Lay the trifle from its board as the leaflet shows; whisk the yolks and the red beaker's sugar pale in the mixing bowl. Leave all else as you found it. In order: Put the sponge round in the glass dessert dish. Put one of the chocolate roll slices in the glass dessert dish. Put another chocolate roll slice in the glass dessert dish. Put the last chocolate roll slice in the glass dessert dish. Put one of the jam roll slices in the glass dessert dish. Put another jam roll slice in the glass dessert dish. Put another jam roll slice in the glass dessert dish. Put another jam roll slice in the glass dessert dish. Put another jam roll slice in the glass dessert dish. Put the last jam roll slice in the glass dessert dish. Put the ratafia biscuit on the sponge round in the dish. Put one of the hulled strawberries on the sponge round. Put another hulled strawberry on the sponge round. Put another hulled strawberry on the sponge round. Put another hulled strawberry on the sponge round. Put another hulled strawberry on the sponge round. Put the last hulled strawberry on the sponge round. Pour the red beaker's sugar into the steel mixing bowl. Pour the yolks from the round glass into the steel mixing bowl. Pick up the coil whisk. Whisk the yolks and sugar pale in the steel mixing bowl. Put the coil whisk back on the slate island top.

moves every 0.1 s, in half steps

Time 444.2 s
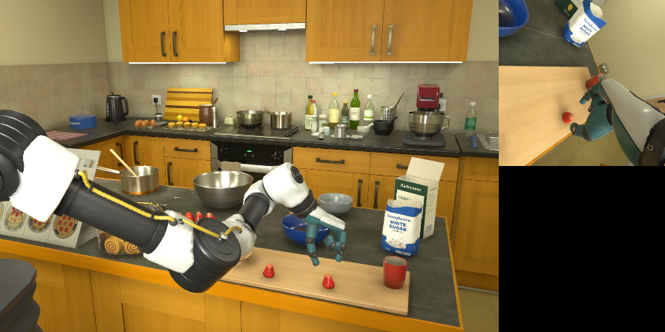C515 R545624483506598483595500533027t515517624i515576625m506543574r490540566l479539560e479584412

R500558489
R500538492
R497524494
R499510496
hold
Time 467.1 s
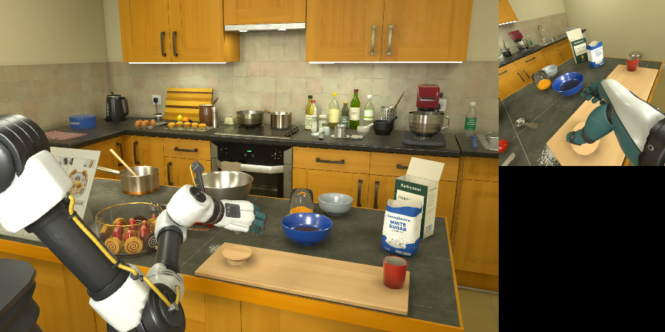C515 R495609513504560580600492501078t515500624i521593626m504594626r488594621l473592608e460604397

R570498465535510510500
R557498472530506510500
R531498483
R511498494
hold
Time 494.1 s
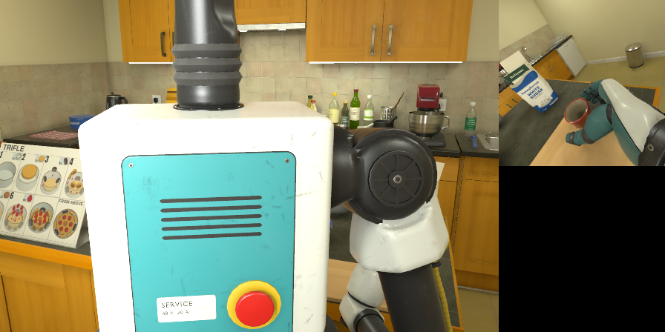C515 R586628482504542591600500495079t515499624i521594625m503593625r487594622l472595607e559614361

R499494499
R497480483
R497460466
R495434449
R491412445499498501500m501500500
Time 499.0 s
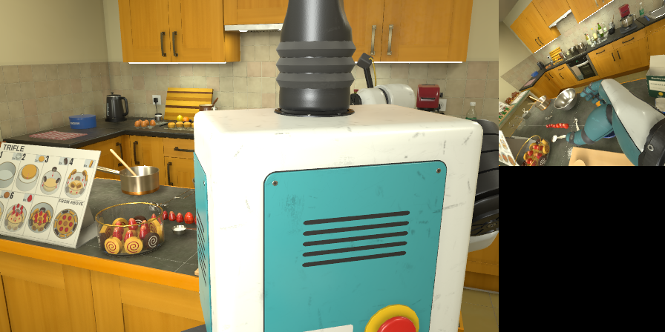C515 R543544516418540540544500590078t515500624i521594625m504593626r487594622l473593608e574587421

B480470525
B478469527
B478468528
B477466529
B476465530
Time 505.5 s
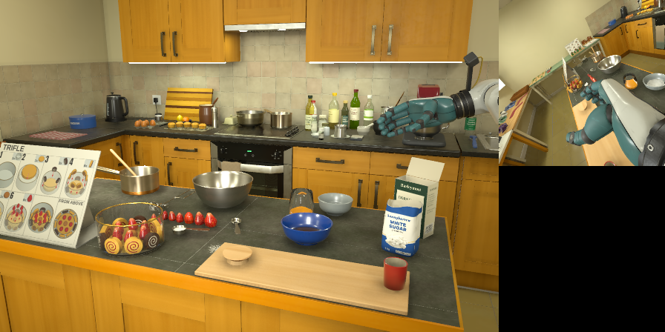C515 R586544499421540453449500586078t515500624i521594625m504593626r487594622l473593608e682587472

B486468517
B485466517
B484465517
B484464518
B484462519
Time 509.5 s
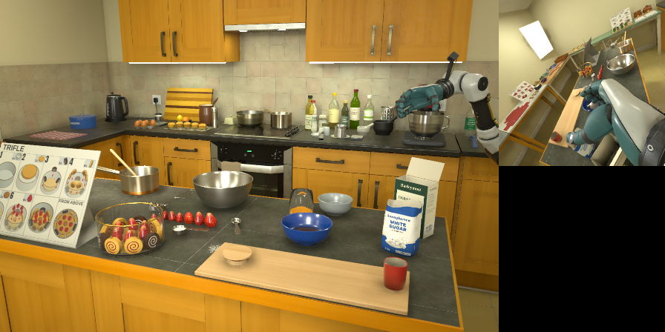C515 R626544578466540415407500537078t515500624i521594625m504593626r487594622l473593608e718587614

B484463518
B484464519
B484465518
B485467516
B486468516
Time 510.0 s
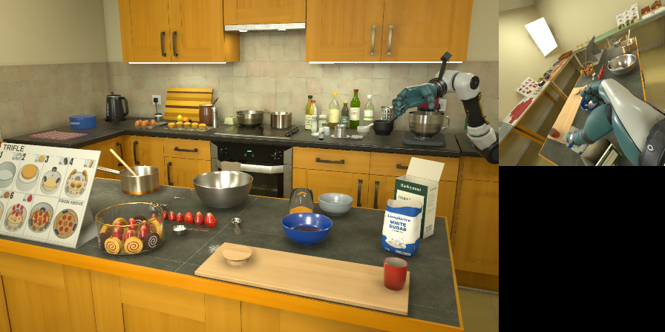C515 R627544586471540413405500531078t515500624i521594625m504593626r487594622l473593608e717587630

B487469516
B487470515
B487471514
B488473514
B488474514
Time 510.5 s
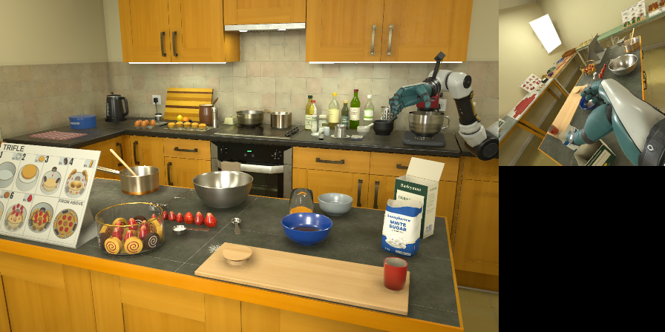C515 R627544594477540411403500525078t515500624i521594625m504593626r487594622l473593608e714587643

B489476512
B490477511
B491478511
B491479511
B491481510
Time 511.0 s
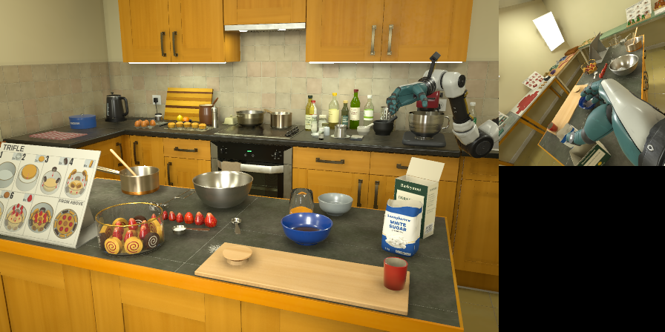C515 R627544600481540411402500521078t515500624i521594625m504593626r487594622l473593608e712587652

B492483509
B493484508
B493485507
B494487507
B495489506
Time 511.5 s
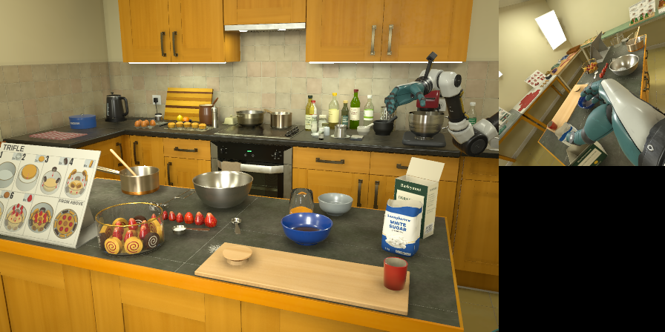C515 R627544604483540410402500518078t515500624i521594625m504593626r487594622l473593608e710587659

B496490505
B496492504
B497493503
B498495502
B499497502
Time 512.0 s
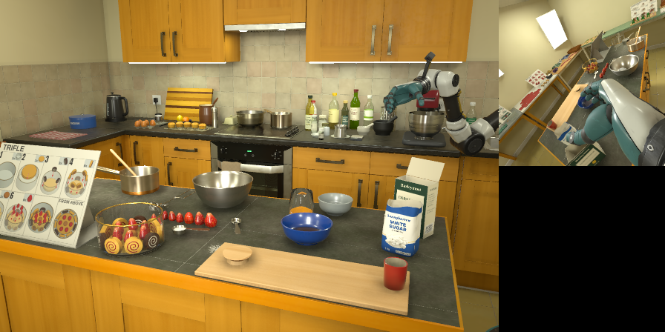C515 R627544606485540410401500517078t515500624i521594625m504593626r487594622l473593608e709587662

B499498501
hold
B500498501
B500495503
B499492505
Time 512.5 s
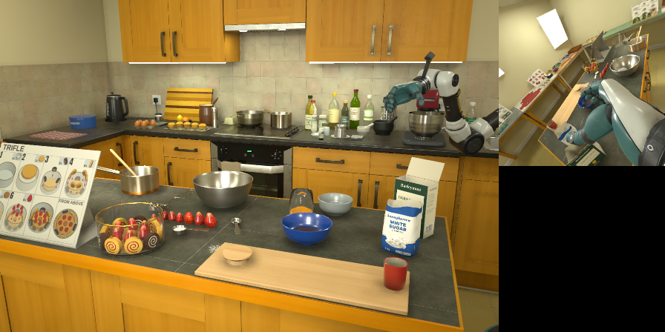C515 R626544606485540410401500516078t515500624i521594625m504593626r487594622l473593608e709587664

B499490506
B499487508
B499484509
B498482511
B498480512
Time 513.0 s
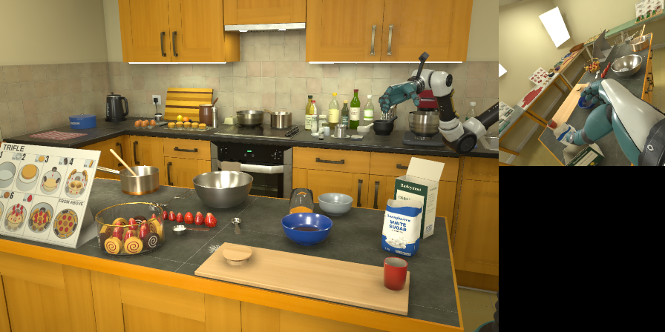C515 R623544608488540409401500513078t515500624i521594625m504593626r487594622l473593608e704587668

B498477513
B498474515
B498472517
B498470518
B497468519
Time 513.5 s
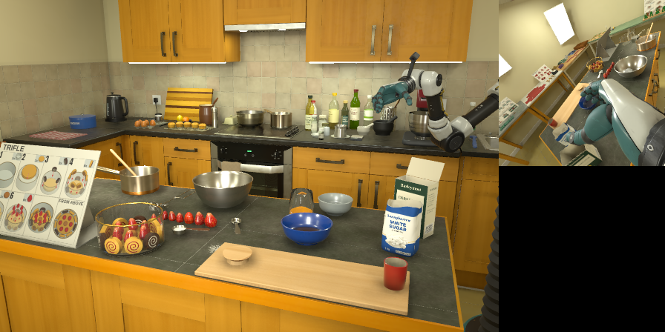C515 R618544610494540409400500506078t515500624i521594625m504593626r487594622l473593608e695587675

B497465520
B497464521
B497462523
B497459524
B497458525
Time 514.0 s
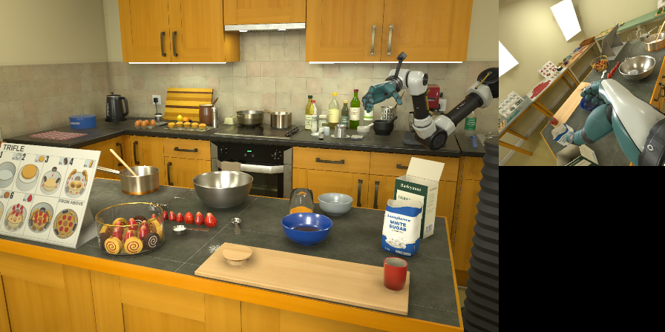C515 R612544613501540409400500499078t515500624i521594625m504593626r487594622l473593608e682587684

B497457525
B497455527
B497453528
B497452528
B497451528
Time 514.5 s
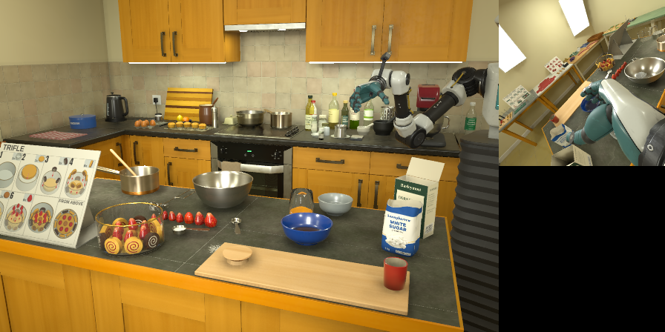C515 R601544617512540409401500487078t515500624i521594625m504593626r487594622l473593608e665587694

B497450530
B497449530
B496448531
B496448531
B497447531
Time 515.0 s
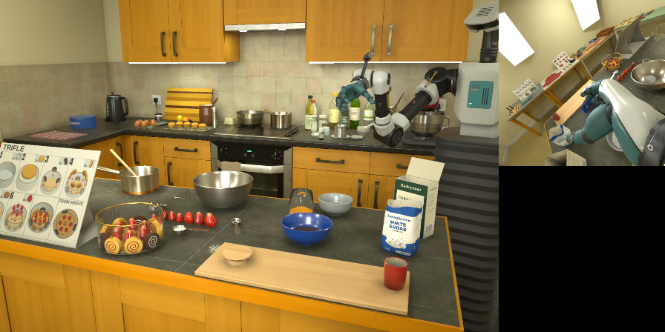C515 R590544619522540411403500476078t515500624i521594625m504593626r487594622l473593608e645587703

B497446531
B496446532
B496446532
B497445532
B497446532
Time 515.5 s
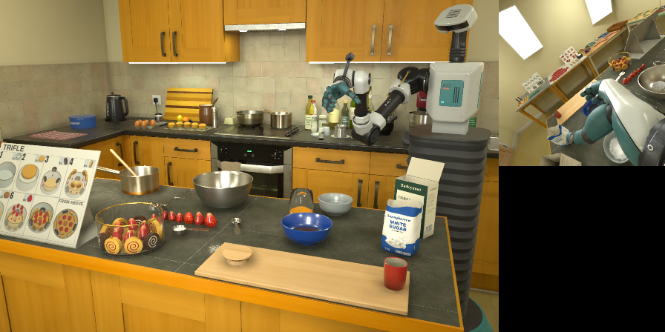C515 R579544619533540415407500464078t515500624i521594625m504593626r487594622l473593608e623587710

B496446532
B496447532
B497446532
B497448530
B496448530
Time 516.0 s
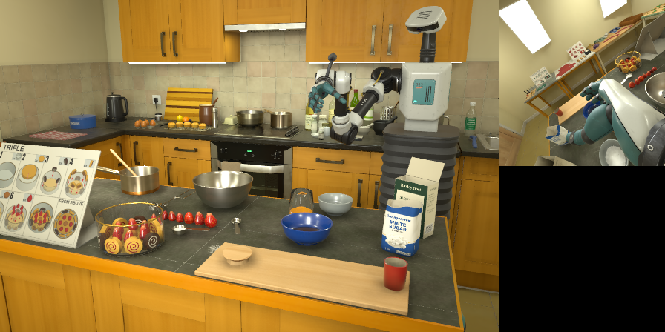C515 R568544619542540419411500454078t515500624i521594625m504593626r487594622l473593608e600587714

B496450530
B497451529
B497451529
B497453528
B497454527
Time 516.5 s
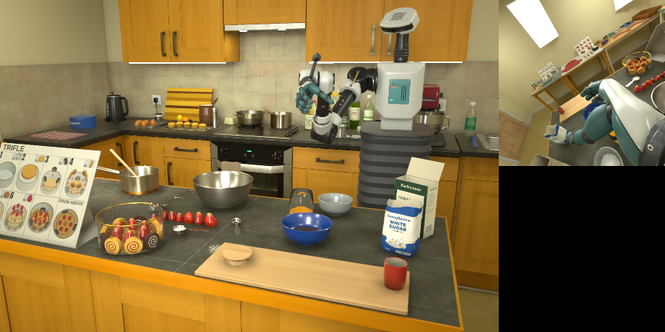C515 R557544617552540424417500444078t515500624i521594625m504593626r487594622l473593608e579587715

B497456526
B497457526
B497459524
B497460523
B497462522
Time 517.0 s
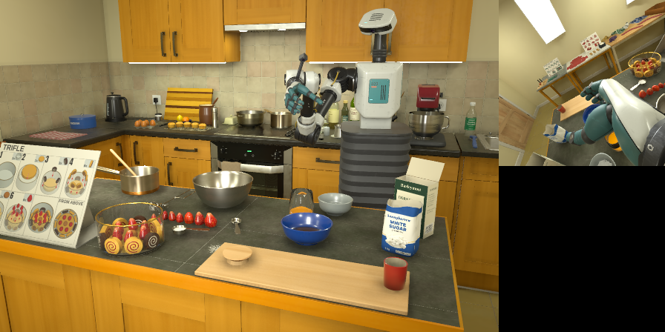C515 R548544614558540430423500436078t515500624i521594625m504593626r487594622l473593608e561587714

B497464521
B498467520
B498469519
B498471517
B498473516
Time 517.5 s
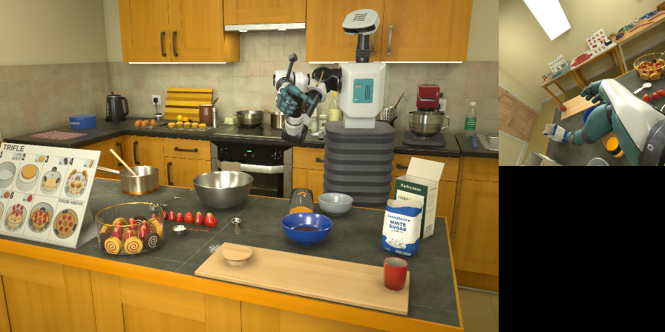C515 R542544612563540434428500431078t515500624i521594625m504593626r487594622l473593608e547587712

B498475515
B498478513
B498480511
B498483510
B499486509
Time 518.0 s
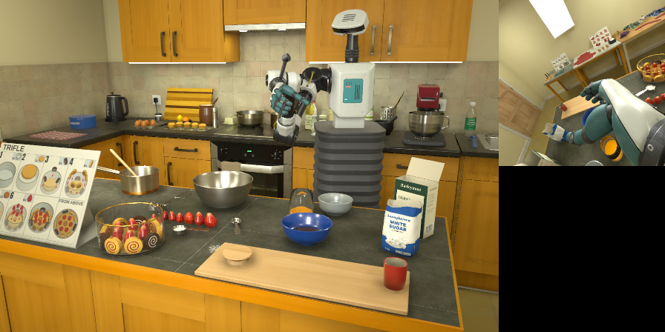C515 R538544610566540437431500427078t515500624i521594625m504593626r487594622l473593608e538587711

B499488507
B499490505
B499493504
B500496503
hold
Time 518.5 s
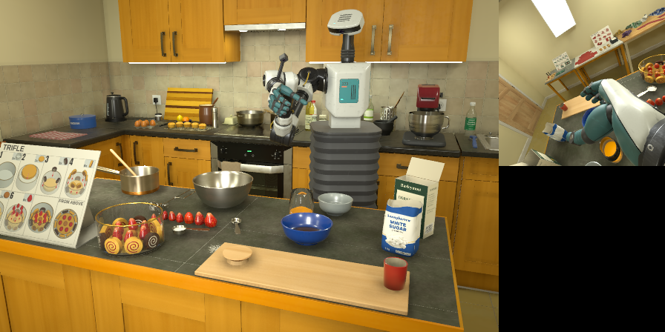C515 R536544609567540438432500426078t515500624i521594625m504593626r487594622l473593608e534587710

hold
hold
hold
hold
R499520504500498500500t500495500i500506500m500506500r500506500l499506497
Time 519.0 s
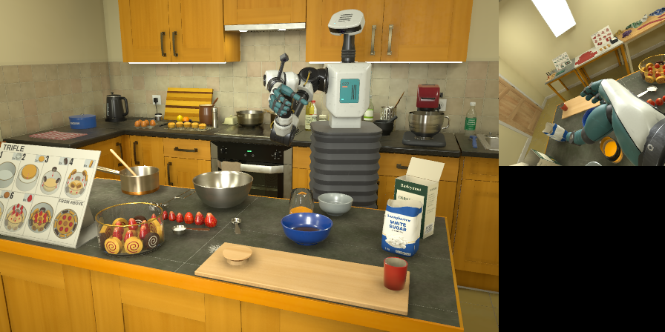C515 R537544609567540438432500426079t515500624i521594626m504593626r487594622l473593608e534587710

R497548503500496500500t500488499i500510500m500513500r500513500l499510495
R494584503500494500500
R491608503i500506499l499508496
R490624504500496500500
R490626504500496500500
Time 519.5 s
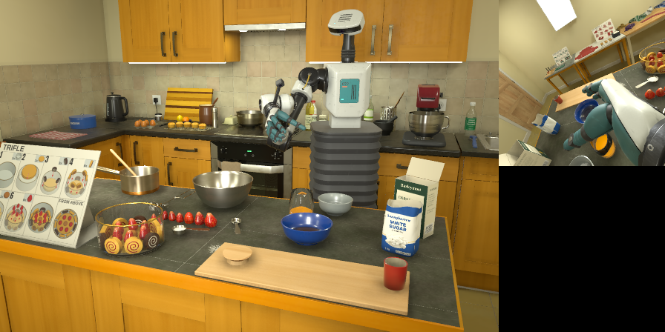C515 R534570610570541441436500423096t515488623i521606624m504606626r487607622l472603603e531596722

R490626504
R491626506
R491624506500502500500
R491622506
R493596504500504500500
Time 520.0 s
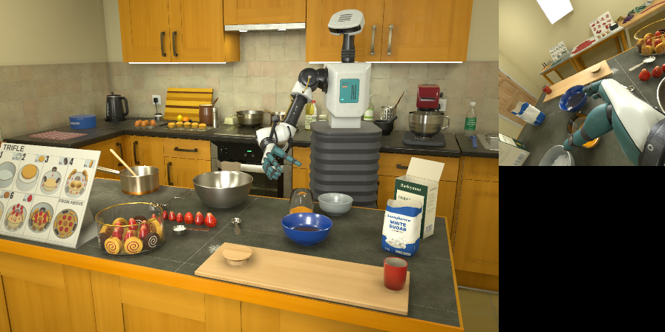C515 R531599610570540441436500423096t515488623i521606624m504606626r487607622l472604602e533603733

R497568503
R500534503
hold
R501498501
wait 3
R503494503
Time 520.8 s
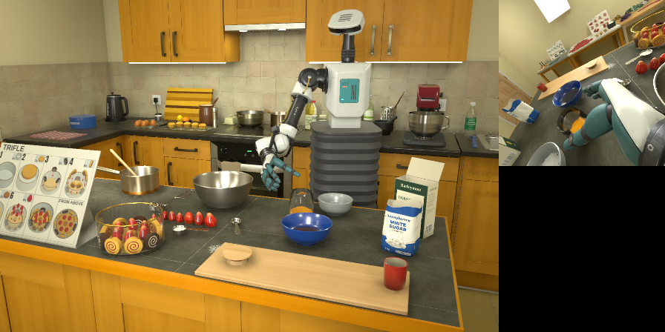C515 R530609610569540440435500424096t515488623i521606624m504606626r487607622l472604602e534605735

R503492503
hold
hold
hold
R517524486
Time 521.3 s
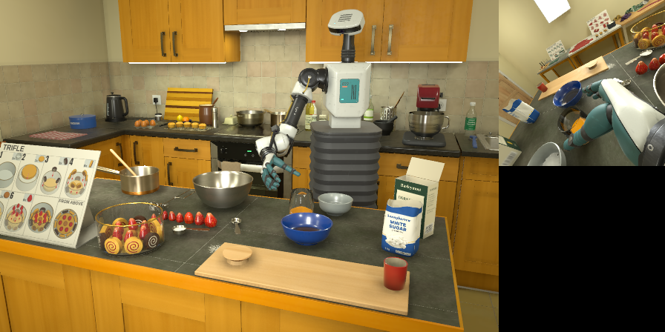C515 R531609610569540440435500424096t515488623i521606624m504606626r487607622l472604602e534605735

R531552469
R540566461
R539564462499502501500
R533550471
R527534479
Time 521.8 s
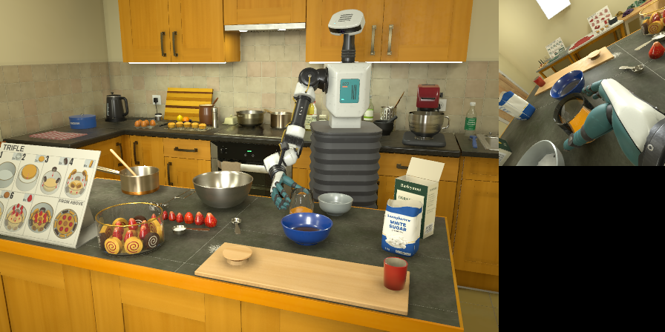C515 R539624601569540440434500425096t515488623i521606624m504606626r487607622l472604602e545605727

R520520486
R514514492
R510506496
R506500500
hold
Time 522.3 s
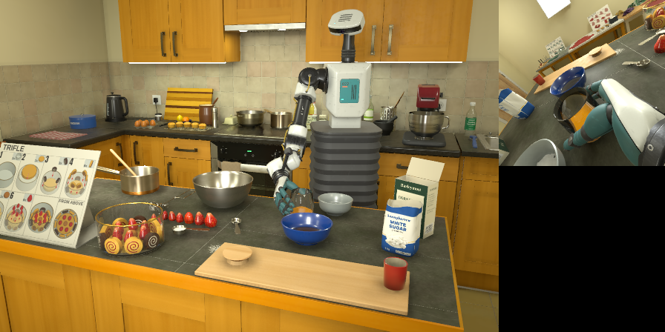C515 R542627599569540440434500425096t515488623i521606624m504606626r487607622l472604602e548605725

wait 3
R500496503
hold
hold
R503496503
hold
hold
Rt500504501i500492501m500495500r500495500l501497502
hold
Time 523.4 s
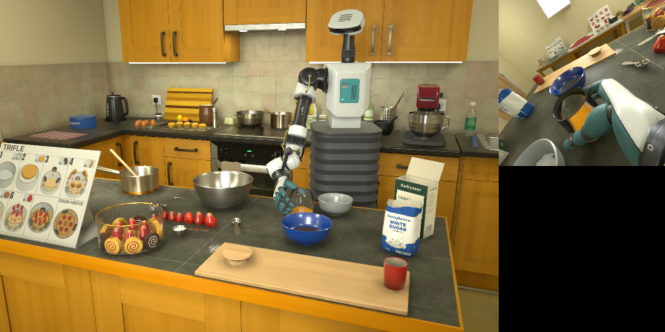C515 R541627600569540440434500425096t515489623i521603625m504605626r487605622l472603603e548605725

Rt500508501i500493501l500497502
Rt500507501i500495500m500496500r500496500l500498501
Rt500506500i500495500m500496500r500496500l500497501
Rt499504500m500496500r500496500l500496502
Rt500504500i500496500m500495500r500496500l500495502
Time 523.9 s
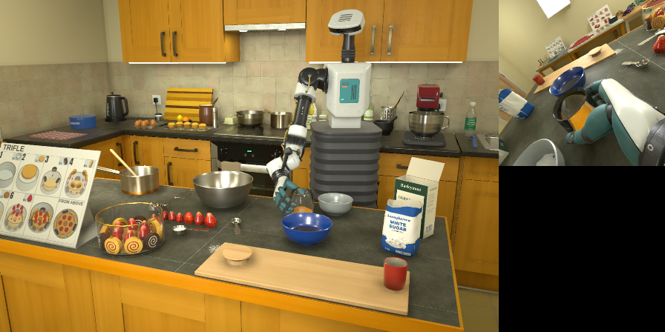C515 R541627600569540440434500425082t515498624i521593625m504598625r487598622l473596607e548605725

Rt499500500i501500500m500495500r500496500l500495502
Rt500499500m500495500r500496500l500497501
Rm500495500r500496500l500492502
Rt500506501i500497501m500499500r500494500l500498501
Rt500518501i499491501m500497500
Rt501529499i499486500m500494499
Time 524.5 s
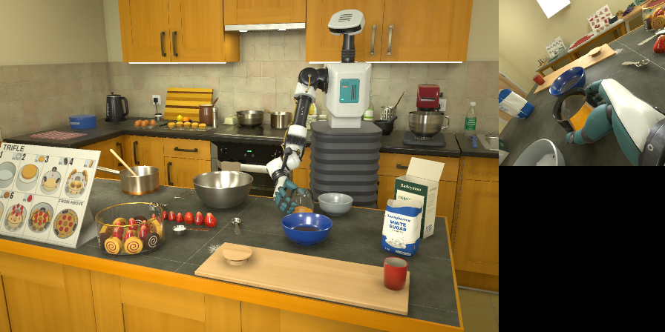C515 R541627600569540440434500425078t515499625i521592626m504593625r487591622l472590609e548605725

Rt501531499i499485500m500492500r500496500
R501490501i499484500m500491500
R501476501m500490500r501495500
R500452503
R497430508500502500500t501529498
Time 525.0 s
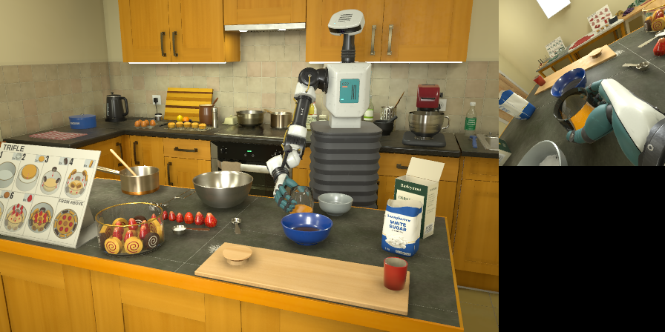C515 R541624600569541440434500425076t515501625i521591626m504593625r487591622l472590609e548605725

R484418521501510501500
R464414538501520504500
R449418553501528504500
R437428562501532504500
R434440565503534506500
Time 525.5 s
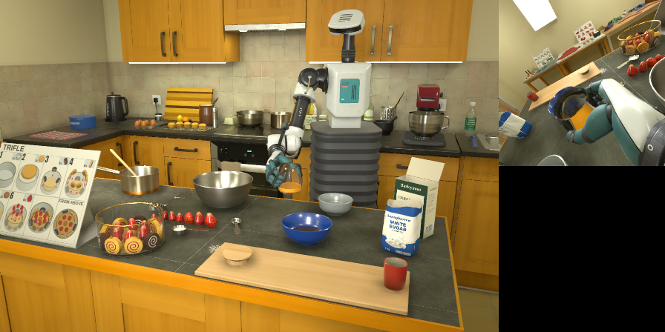C515 R530605609556543429422499438075t515502625i521591626m504593625r487591622l472590609e543608734

R432446567503536506500
R430452569503538506500
R427456572503540506500
R426462570503540506500
R424466571503540506500
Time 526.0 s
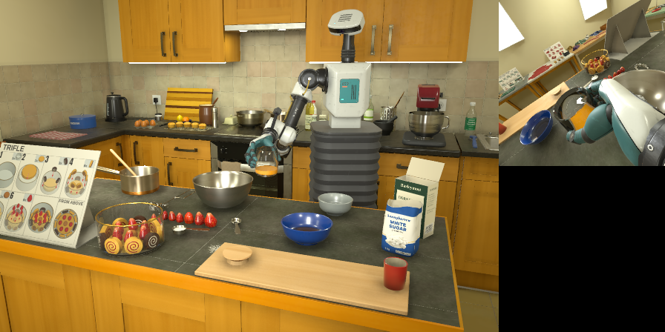C515 R511594626527548417406497467075t515502625i521591626m504593625r487591622l472590609e533608746

R424472571504540507500
R424476571506540506500t500529498i500484500
R422482571506542506500
R422486571504542507500
R422494571504542507500
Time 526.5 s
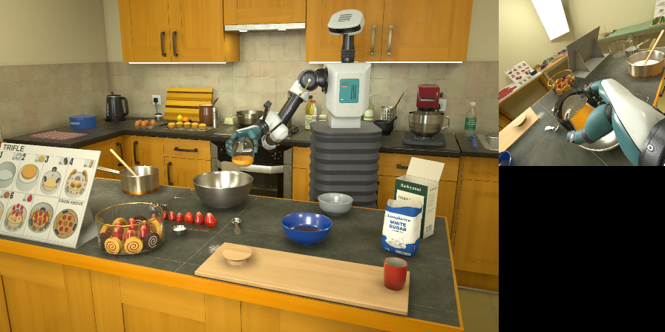C515 R491590641498551414400493498075t515501625i521591626m504593625r487591622l472590609e520602756

R423500570504542507500
R422508569504542507500
R423516567506542506500
R430524560506538506500
R447530546504528504500
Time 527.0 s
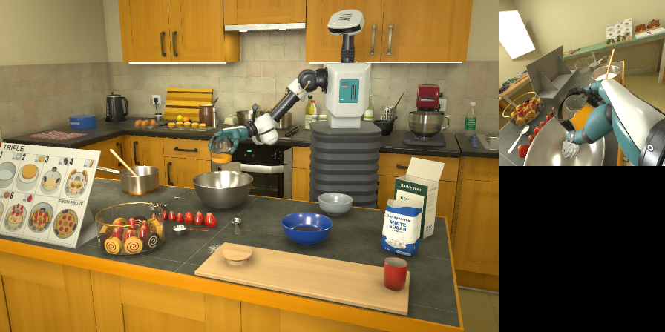C515 R469593660463553423407487535075t514501625i521591626m504593625r487591622l472590609e510595764

R467526529503518503500
R486512514
hold
hold
hold
hold
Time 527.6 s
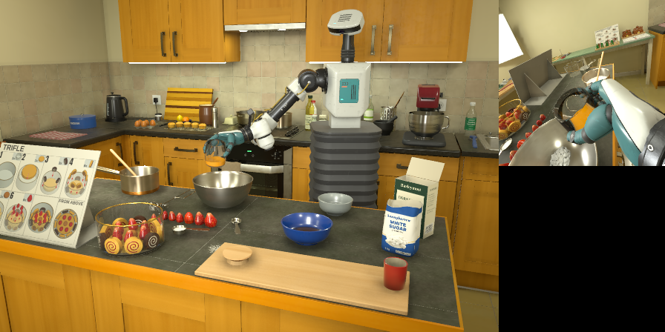C515 R464597664457553427411486542075t514501625i521591626m504593625r487591622l472590609e509594766

hold
R504496499
hold
hold
hold
R500492494511500506500
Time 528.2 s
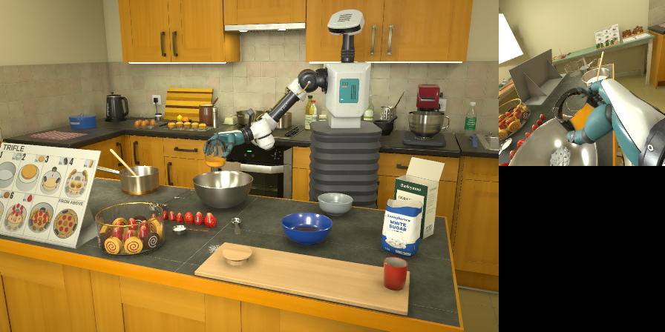C515 R464597664457554427411485542075t514501625i521591626m504593625r487591622l472590609e510595766

R497486491524500510500
R500482486538500513500
R503482483547500516500
R507484482554500517500
R509486480555502519500
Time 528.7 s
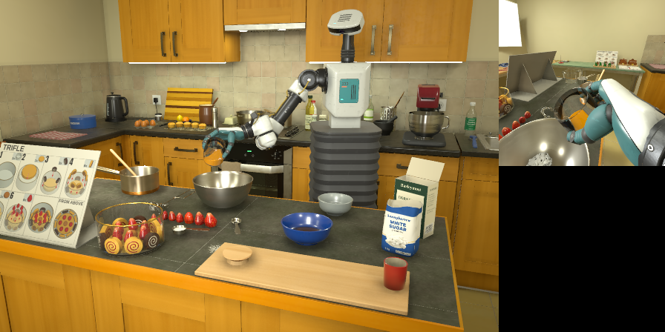C515 R463595661450569447414462533075t514501625i521591626m504593626r487591622l472590609e517600753

R510490479555500519500
R510496479555500519500
R512502477552500519500
R512506477548500517500
R512506477545500515500
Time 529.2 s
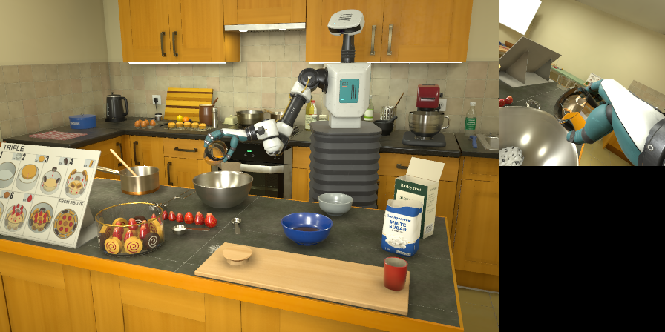C515 R465596656437576485423437508075t515501625i521591626m504593626r487591622l472590609e529603737

R509506480542500514500
R509506483539500514500
R507508487539500514500
R509506489537498512500t501531498i499484500m500491499r500496500l500499500
R507506490534498512500
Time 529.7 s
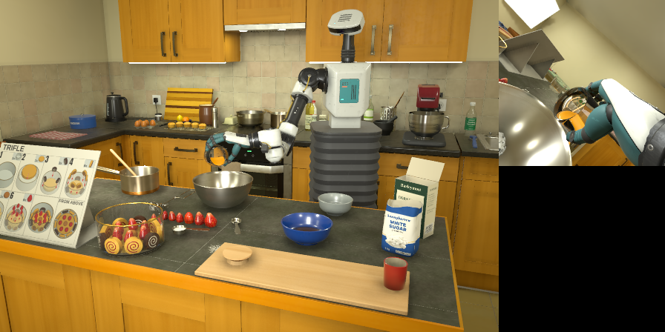C515 R466598653428569511431430484075t516501625i521591626m504593625r487591622l473589609e535602728

R507506490532500510500
R507506490531500512500
R507506490530500510500
R507508490528500509500
R506506492525500509500
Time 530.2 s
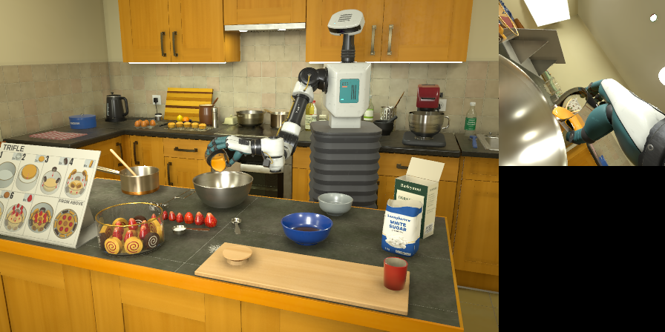C515 R467601651423557528437431466075t516501625i521591626m504592625r487591622l472589609e539601724

R506508492525498509500
R506506492524498507500
R506506492523500509500
R507506493521500507500
R507506493521500507500
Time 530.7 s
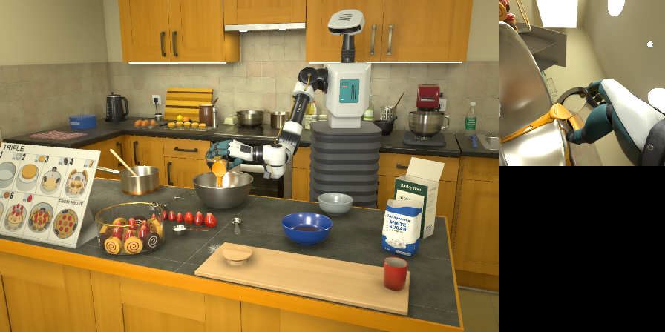C515 R468603648419545538442435451075t517501625i521591626m504592625r487591622l472589609e541600721

R504502493518500507500
R504502493518500507500
R506504494517500506500
R506504494517500506500
R506502494516500504500
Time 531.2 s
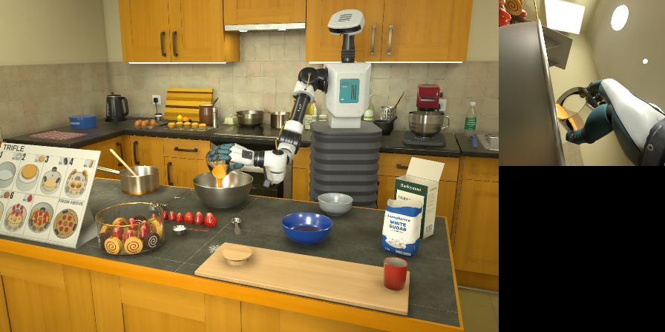C515 R468605647417533544445440442075t517501625i521591626m504592625r487591622l472589609e542598718

R504500496514498503500
R504498499508498503500
hold
hold
hold
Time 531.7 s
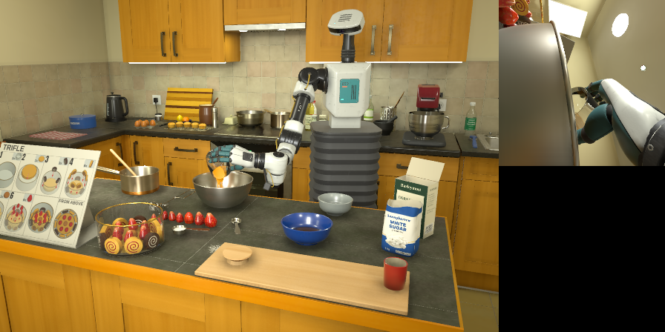C515 R468605646416530545447442438075t517501625i521591626m504592625r487591622l472589609e542598717

hold
hold
hold
hold
hold
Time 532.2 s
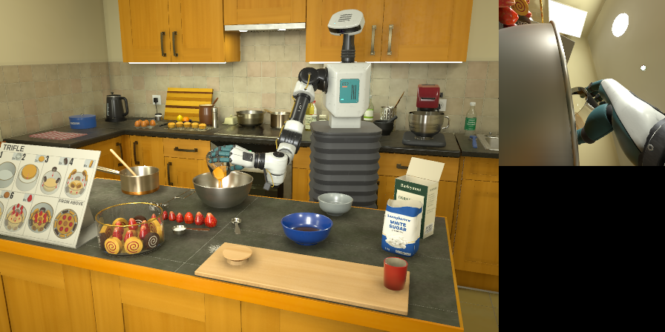C515 R468605646416530545447442438075t517501625i521591626m504592625r487591622l472589609e542598717

hold
hold
hold
hold
hold
